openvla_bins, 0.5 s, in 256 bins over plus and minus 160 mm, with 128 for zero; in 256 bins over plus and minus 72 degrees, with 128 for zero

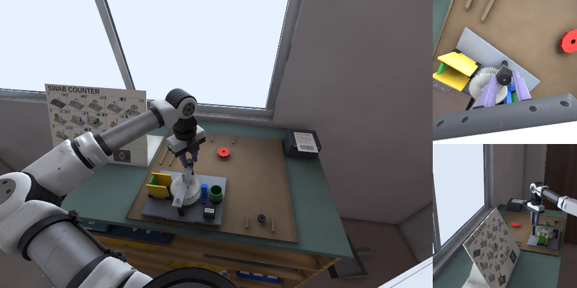R -91 58 638, 0 72 69, 75 -45 48, 30. Base. Head -20 43. Camera 597, 0 -73 -69

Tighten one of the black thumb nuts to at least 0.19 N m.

128 128 128 128 56 59 70 128 128 128 128 128
